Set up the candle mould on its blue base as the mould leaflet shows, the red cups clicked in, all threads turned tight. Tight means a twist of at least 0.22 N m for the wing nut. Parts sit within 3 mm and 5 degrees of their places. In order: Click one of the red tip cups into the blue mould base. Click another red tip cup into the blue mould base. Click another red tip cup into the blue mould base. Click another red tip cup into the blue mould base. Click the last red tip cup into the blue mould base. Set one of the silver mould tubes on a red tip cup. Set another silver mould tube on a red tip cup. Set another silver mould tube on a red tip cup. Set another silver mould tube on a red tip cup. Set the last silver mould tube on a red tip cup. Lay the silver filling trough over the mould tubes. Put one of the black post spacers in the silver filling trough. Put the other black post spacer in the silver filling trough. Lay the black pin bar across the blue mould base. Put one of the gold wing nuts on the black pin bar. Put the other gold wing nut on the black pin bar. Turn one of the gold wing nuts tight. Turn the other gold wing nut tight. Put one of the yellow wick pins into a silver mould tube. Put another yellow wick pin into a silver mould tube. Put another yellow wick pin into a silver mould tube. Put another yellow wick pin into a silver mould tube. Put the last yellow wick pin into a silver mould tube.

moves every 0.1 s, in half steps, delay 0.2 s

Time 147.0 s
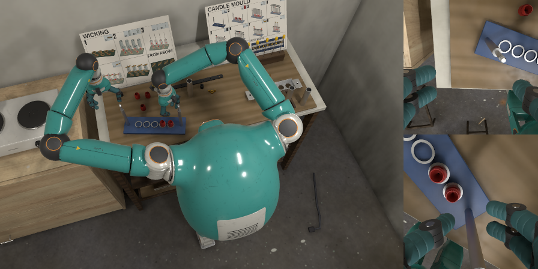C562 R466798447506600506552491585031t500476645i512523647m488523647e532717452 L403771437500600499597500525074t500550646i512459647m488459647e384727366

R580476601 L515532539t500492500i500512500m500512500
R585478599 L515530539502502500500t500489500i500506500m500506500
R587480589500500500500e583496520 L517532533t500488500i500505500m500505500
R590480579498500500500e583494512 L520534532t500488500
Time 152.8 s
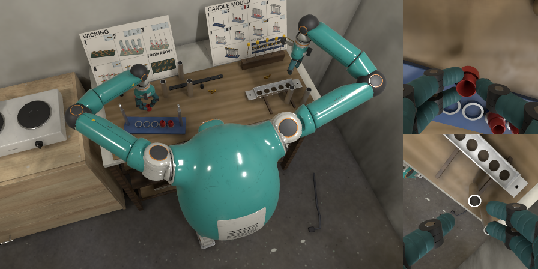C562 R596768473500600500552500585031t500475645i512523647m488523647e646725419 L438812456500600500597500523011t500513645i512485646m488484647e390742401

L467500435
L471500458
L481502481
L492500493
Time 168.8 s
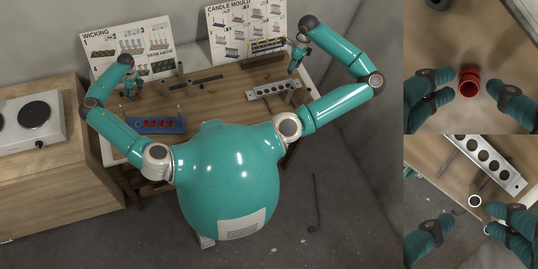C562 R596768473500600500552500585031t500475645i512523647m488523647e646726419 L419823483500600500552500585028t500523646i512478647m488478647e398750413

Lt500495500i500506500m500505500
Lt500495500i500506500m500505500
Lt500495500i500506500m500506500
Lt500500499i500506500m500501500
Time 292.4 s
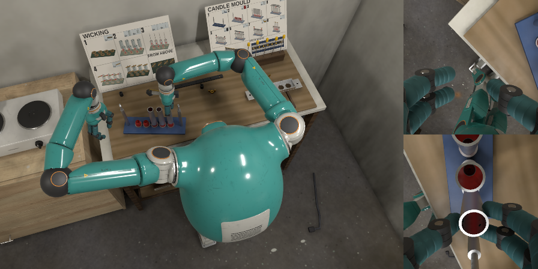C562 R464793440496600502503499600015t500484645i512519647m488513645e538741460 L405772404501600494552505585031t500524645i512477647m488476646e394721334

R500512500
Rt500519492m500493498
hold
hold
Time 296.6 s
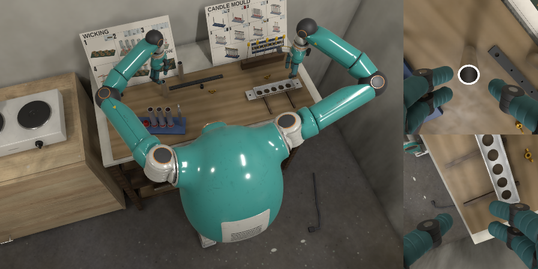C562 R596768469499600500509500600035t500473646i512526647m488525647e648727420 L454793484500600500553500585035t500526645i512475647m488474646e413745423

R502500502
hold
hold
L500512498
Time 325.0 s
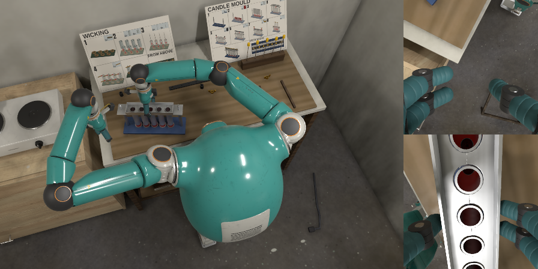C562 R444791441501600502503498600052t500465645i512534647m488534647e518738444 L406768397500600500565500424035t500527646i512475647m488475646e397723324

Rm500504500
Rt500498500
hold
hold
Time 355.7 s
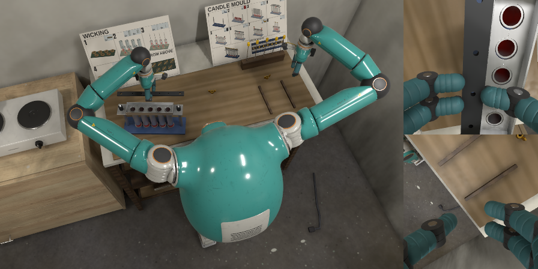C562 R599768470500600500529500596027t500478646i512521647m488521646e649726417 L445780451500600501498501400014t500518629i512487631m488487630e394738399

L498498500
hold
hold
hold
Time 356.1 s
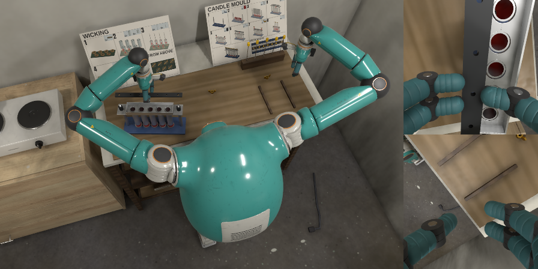C562 R599768470500600500529500596027t500478646i512521647m488521646e649726417 L444779449500600500498500400014t500518629i512487631m488487630e393737397

L500510478498502500500
L499518458496502500500
L499520460496502500500
L500520474
L501516488
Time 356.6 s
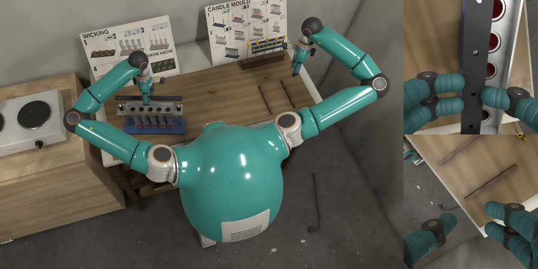C562 R599768470500600500529500596027t500478646i512521647m488521646e649726417 L444781445500600499497499400014t500518629i512487631m488487630e391738394

L500514498
L500514500
L500512500
L500508500
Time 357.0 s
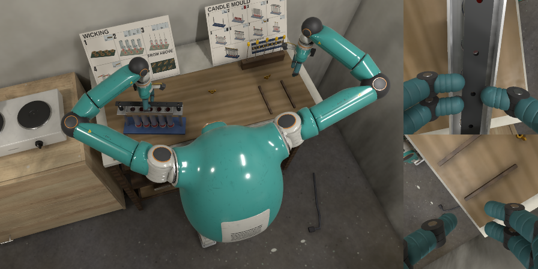C562 R599768470500600500529500596027t500478646i512521647m488521646e649726417 L444785441500600498496498400014t500518629i512487631m488487630e390739392

hold
hold
hold
L500504500
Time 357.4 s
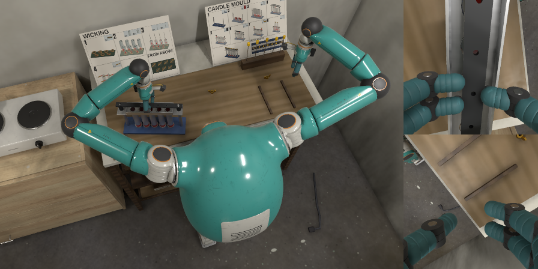C562 R599768470500600500529500596027t500478646i512521647m488521646e649726417 L444787441500600498496498400014t500518630i512487631m488487630e390740392

L500510500
L500512500
L500510500
L500506500
hold
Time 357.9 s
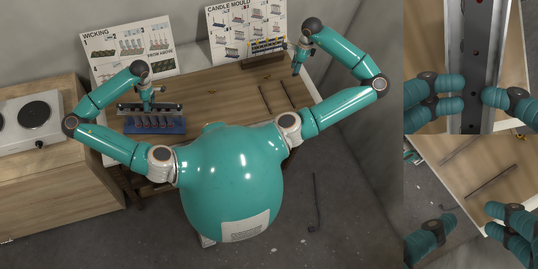C562 R599768470500600500529500596027t500478646i512521647m488521646e649726417 L444788441500600498496498400014t500518629i512487631m488487630e390740392

hold
Lt500488493i500510495m500509496
Lt500496498i500504499m500503499
Lt500501500i500499500m500499500
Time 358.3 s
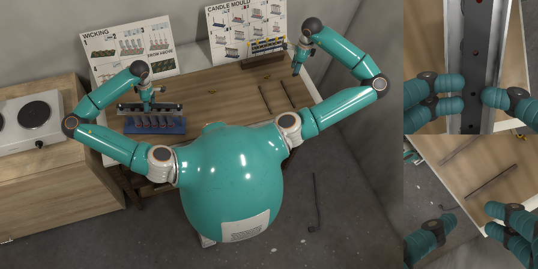C562 R599768470500600500529500596027t500478646i512521647m488521646e649726417 L444788441500600498496498400014t500518629i512487631m488487630e390740392

Lt500502500i500498500m500498500
Lt500504500i500496500m500496500
L500504500t500505501i500495500m500495500
Lt500508501i500491500m500491500
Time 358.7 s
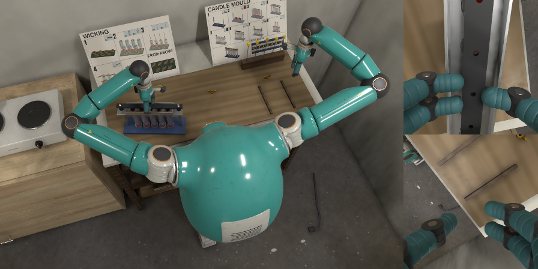C562 R599768470500600500529500596027t500478646i512521647m488521646e649726417 L444789441500600498496498400016t500518629i512486631m488485631e390741392

Lt500505501i500493500m500493500
Lt500502500
hold
Lt500499500
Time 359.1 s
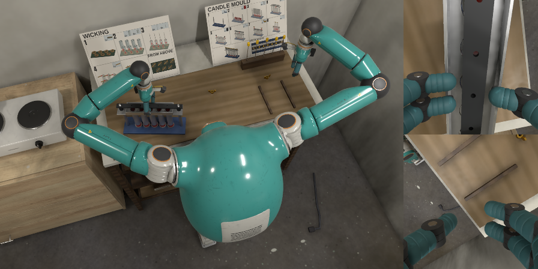C562 R599768470500600500529500596027t500478646i512521647m488521646e649726417 L444789441500600498496498400030t500525630i512478631m488478631e390741392

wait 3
L500498500
L500486500
L500474500
L500468500
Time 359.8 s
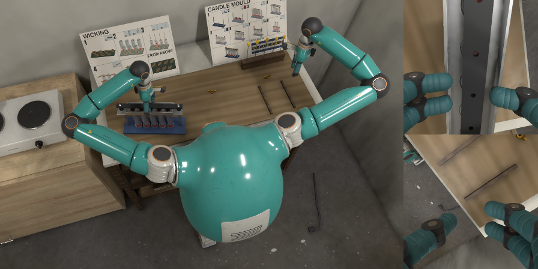C562 R599768470500600500529500596027t500478646i512521647m488521646e649726417 L444789441500600498496498400032t500525630i512476631m488476631e390741392

L500470500
L500482500
hold
hold
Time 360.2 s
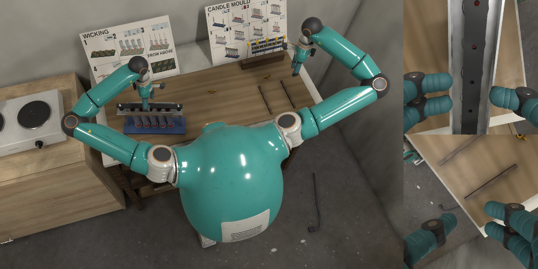C562 R599768470500600500529500596027t500478646i512521647m488521646e649726417 L444782441500600498496498400032t500525630i512476631m488476631e390738392

L510488507500486500500i500501500
L523476516500468502500t500497499i500503499m500502499e516482525
L542480527500442502500t500499500i500501500m500501500
L557492539500420500500t500497499i500503499m500503499
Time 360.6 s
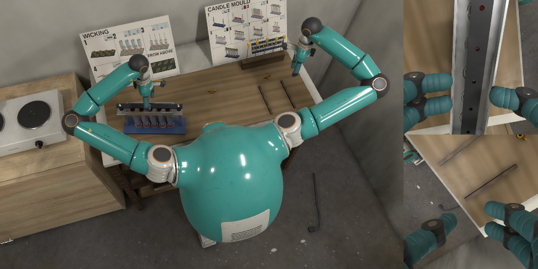C562 R599768470500600500529500596027t500478646i512521647m488521646e649726417 L445780442500600498504498400031t500525630i512476631m488476631e391738393

L567500545500410500500t500495498i500504498m500505499
L570498550502406502500t500501500i500501500m500500501
L572498550502404502500t500501501i500499501m500499501e555482562
L573500548502402500500i500498501e558480557
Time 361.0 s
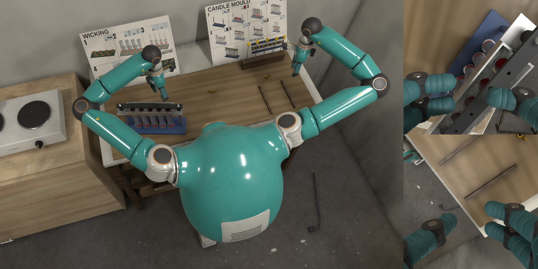C562 R599768470500600500529500596027t500478646i512521647m488521646e649726417 L458778451500600498559498419024t500521628i512480630m488480630e399735405

L573500548502402500500m500499500e560482555
L572502550502404500500e564484551
L572502550502404500500
L573504548502404500500
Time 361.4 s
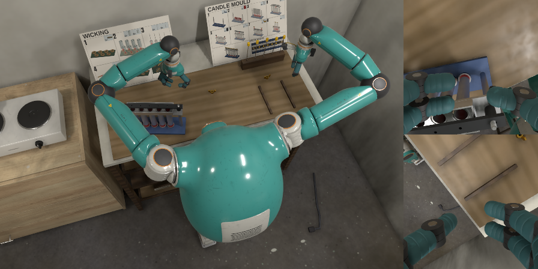C562 R599769470500600500529500596027t500478646i512521647m488521646e649726417 L473779462500600498598500479027t500523630i512478631m488478631e412731418

L573528548502402500500
L572548550502402500500
L570572550502404500500
L571590548502406500500
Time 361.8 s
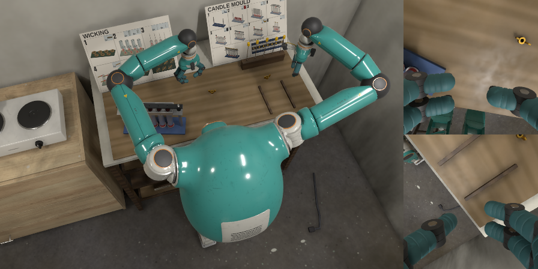C562 R599768470500600500529500596027t500478646i512521647m488521646e649726417 L489782473500600499587501550028t500523630i512478631m488478631e427729429

L571600548502406500500
L567600547502408498500
L557598539502420498500
L542590529502436500500
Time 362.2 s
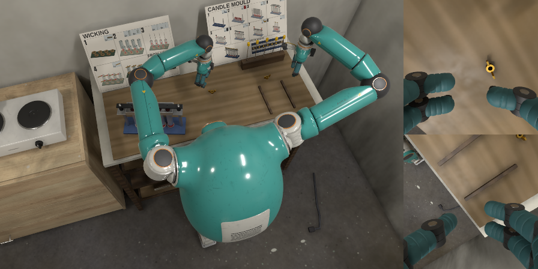C562 R599768470500600500529500596027t500478646i512521647m488521646e649726417 L506805485500600499525501597028t500523630i512478631m488478631e448740439

L525568518502462500500
L510542507502484498500
L502520502
hold
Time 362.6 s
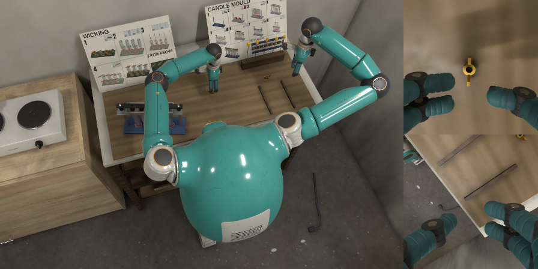C562 R599768470500600500529500596027t500478646i512521647m488521646e649726417 L513819489500600499495501600028t500523630i512478631m488478631e457748440

L500500500
L500500500500500500500
L500502500
L498514498
L496526498500502500500
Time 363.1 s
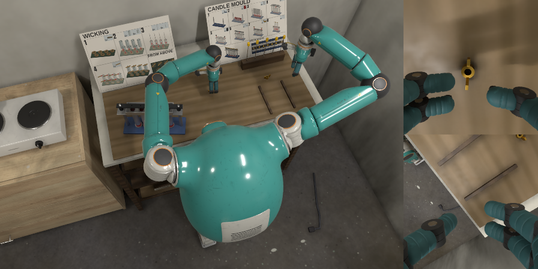C562 R599768470500600500529500596027t500478646i512521647m488521646e649726417 L513820489500600500493500600028t500523630i512478631m488478631e457749441

L496536498
L496540500500502500500
L498538500
L500530500
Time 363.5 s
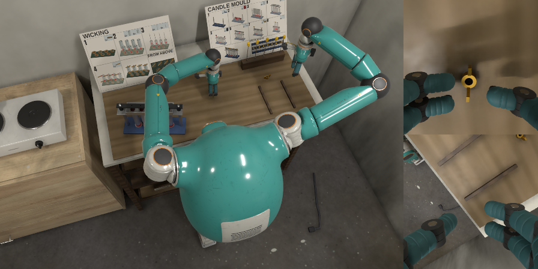C562 R599768470500600500529500596027t500478646i512521647m488521646e649726417 L512826488500600500494500600028t500523630i512478631m488478631e456752441

L500518500
hold
hold
hold
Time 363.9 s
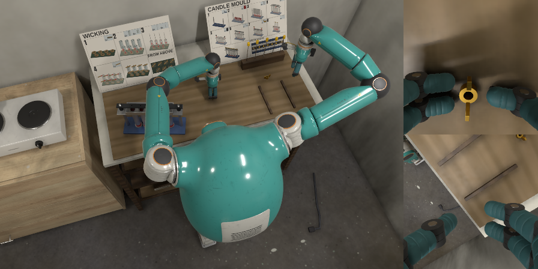C562 R599768470500600500529500596027t500478646i512521647m488521646e649726417 L512831488500600500495500600027t500523629i512478630m488478630e457755441

hold
hold
Lt500501500i500499501
hold
hold
Lm500500501
hold
hold
hold
hold
Li500498501
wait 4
Lt500499500i500499501
Lt500495500i500504500m500505500
hold
Li500505500
Lt500497500i500505500m500505500
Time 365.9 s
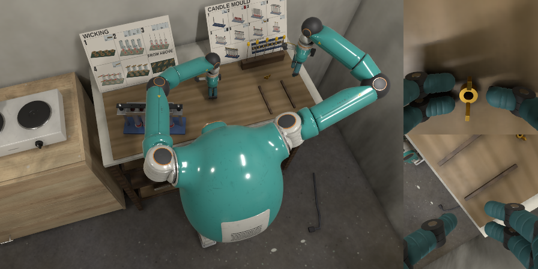C562 R599768470500600500529500596027t500478646i512521647m488521646e649726417 L512831488500600500495500600024t500521629i512479630m488480630e457755441

Lm500504500
Lt500498500i500504500m500504500
Lt500497500i500504500m500504500
L500502500t500497501i500504501m500504501
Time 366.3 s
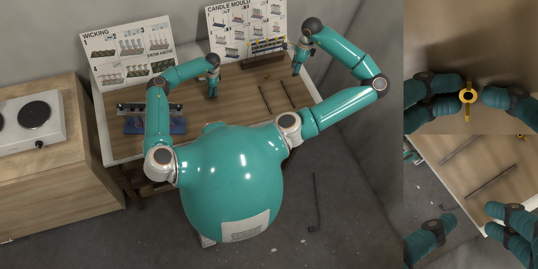C562 R599768470500600500529500596027t500478646i512521647m488521646e649726417 L512832488500600500495500600016t500518629i512485630m488485630e457755441

Lt500496501i500504501m500504501
Lt500496500i500504500m500504500
Lt500501500i500505500m500501500
Lt500500499i500501499
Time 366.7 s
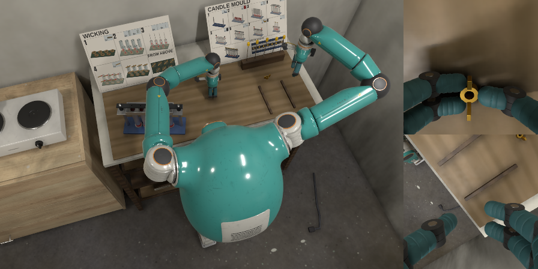C562 R599768470500600500529500596027t500478646i512521647m488521646e649726417 L512831488500600500495500600009t500515630i512489631m488489631e457755441

Lt500498498i500502499m500502499
Lt500495497i500502498m500503498
L500498500
L500488500t500495498i500503499m500504499
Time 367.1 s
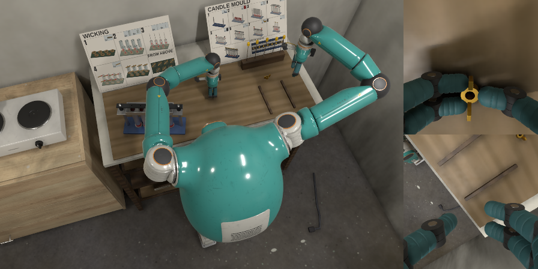C562 R599768470500600500529500596027t500478646i512521647m488521646e649726417 L512832488500600500495500600007t500514629i512490630m488490630e457755441

L498480500
L496478500
L485458493500492500500i500504498m500504498
L467422483500480500500
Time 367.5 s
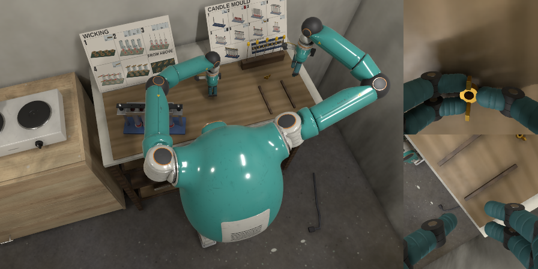C562 R599768470500600500529500596027t500478646i512521647m488521646e649726417 L511829488500600500495500600006t500513629i512490630m488490631e456754441

L444400476500470500500
L426402468498464500500e420428476
L413418463498456500500
L401436456498450500500
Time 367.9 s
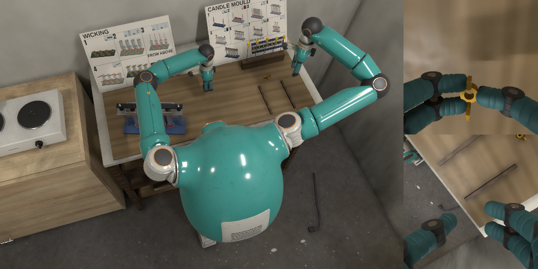C562 R599768470500600500529500596027t500478646i512521647m488521646e649726417 L503812484500600501478499598006t500513629i512490630m488490630e447744439

L393450454498448500500
L389460451498446500500
L389464451498446500500
L391464453498446500500
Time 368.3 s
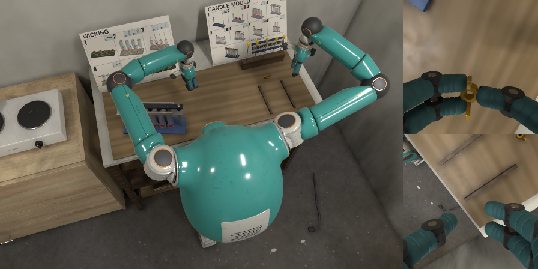C562 R599768470500600500529500596027t500478646i512521647m488521646e649726417 L481798475500600501444500583006t500513629i512490630m488490630e426733429

L391464453498446500500
L391464453498446500500
L391464451498446500500
L391464453500446502500e449478410
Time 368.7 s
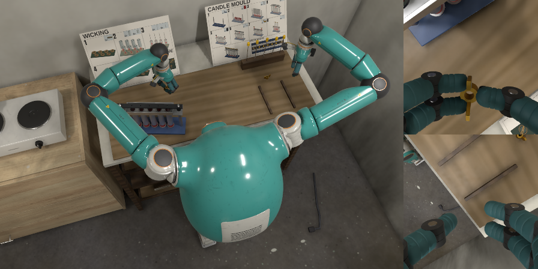C562 R599768470500600500529500596027t500478646i512521647m488521646e649726417 L457790464501600500416500554006t500513629i512490630m488490630e407728413

L391464453500446502500
L391464451498448500500
L395468454498448500500
L399472456498448500500
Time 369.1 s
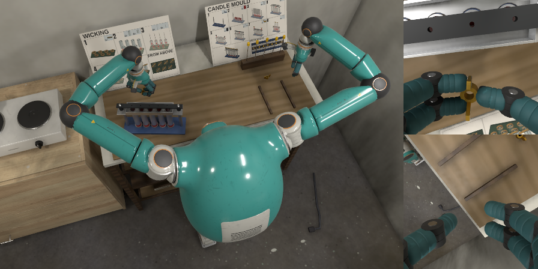C562 R599768470500600500529500596027t500478646i512521647m488521646e649726417 L433782454500600501401500515006t500513629i512490630m488490630e395724392

L420486466500458500500
L448502478500472500500
L471508490498486502500
L488506497498494502500
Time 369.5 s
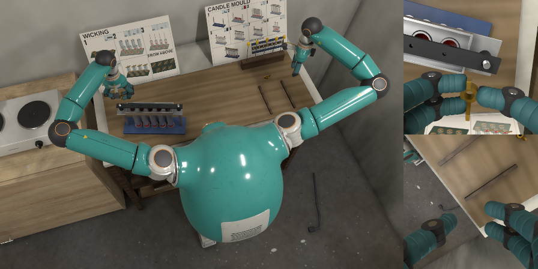C562 R599768470500600500529500596027t500478646i512521647m488521646e649726417 L413778445501600501402501480006t500513629i512490630m488490630e389724374

hold
L500502500
hold
hold
L500502498
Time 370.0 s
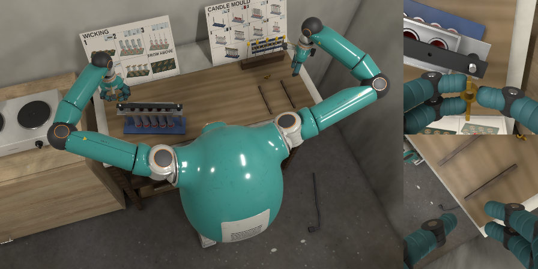C562 R599768470500600500529500596027t500478646i512521647m488521646e649726417 L412779444500600500403500477006t500513629i512490630m488490630e389725374

L501508492500500494500
L499516486501500488500t500496499i500505497m500505497
L499522488501500490500
L499522492500500494500
L500518496
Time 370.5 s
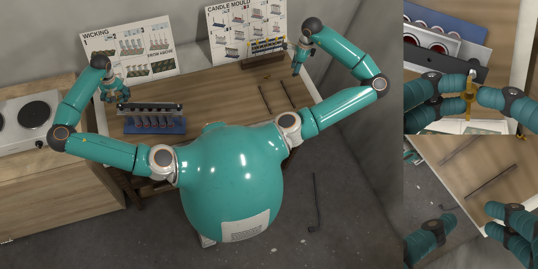C562 R599768470500600500529500596027t500478646i512521647m488521646e649726417 L412781443504600500403504477006t500513629i512490630m488490630e388726371

L500512498
L500512500
L500512500500504500500
L500508500500528500500
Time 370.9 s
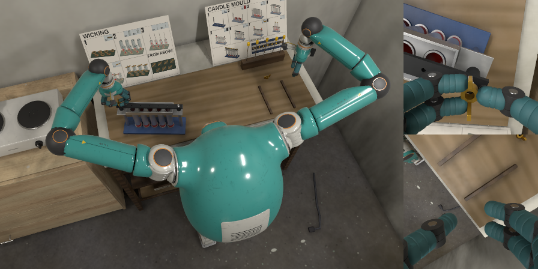C562 R599768470500600500529500596027t500478646i512521647m488521646e649726417 L412785442507600500403507477006t500514629i512490630m488491630e387727370

L500502500500556500500
L500502500500586500500e501496514
L500502500500606500500
L500502500500616502500i500504499m500503499
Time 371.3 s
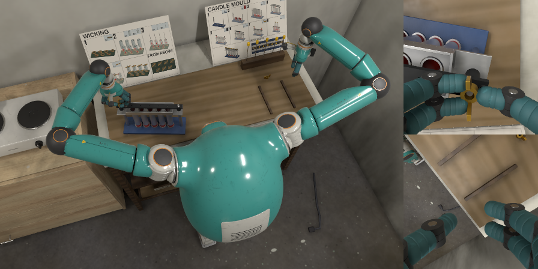C562 R599768470500600500529500596027t500478646i512521647m488521646e649726417 L412786442507600499400507498006t500514629i512490630m488491630e387727371

L500502500500618502500t500497499i500503499m500502499
L500502500500616500500
L500502500500616500500t500496499i500504498m500503499e501498508
L500502500500618502500t500496498i500505497
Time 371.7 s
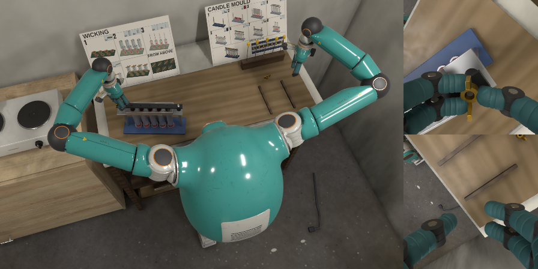C562 R599768470500600500529500596027t500478646i512521647m488521646e649726417 L412786442503600494431507573006t500514629i512490630m488491630e388728374

L500502498500618502500
L500502498500618502500
L500502498500618500500i500505498
L500500498500616500500e499498492
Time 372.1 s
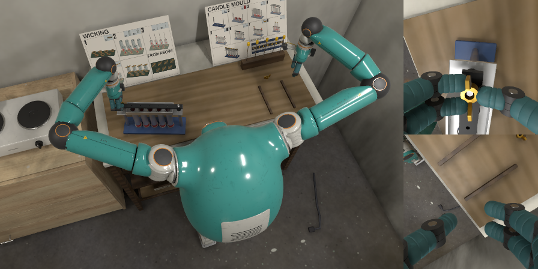C562 R599768470500600500529500596027t500478646i512521647m488521646e649726417 L412786442497600493512507599006t500514629i512490630m488491630e388728375

L500502498500614502500
L500502500500598502500
L500502500500574500500t500496499
L500500500500540500500
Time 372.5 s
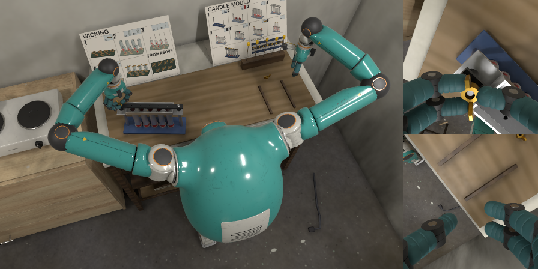C562 R599768470500600500529500596027t500478646i512521647m488521646e649726417 L412786442493600498583507555006t500514629i512490630m488492630e387728374

L500500500500514500500
L500502500m500502499
Lt500497499i500504498m500501499
Rt500499500
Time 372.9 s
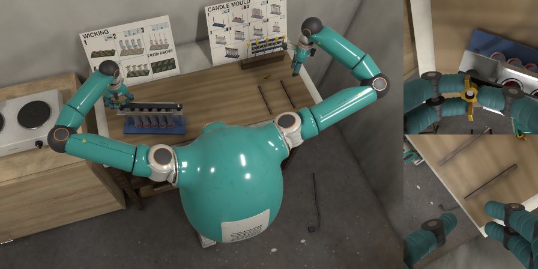C562 R599768470500600500529500596027t500478646i512521647m488521646e649726417 L412786442493600500597507523006t500514629i512490630m488492630e387729373

Rt500492502i500508502m500508502 Lm500502499
Rt500476505i500524504m500525505
Rt500460503i500537503m500542503
Rt500456498i500544498m500543498
Ri500533495m500532495
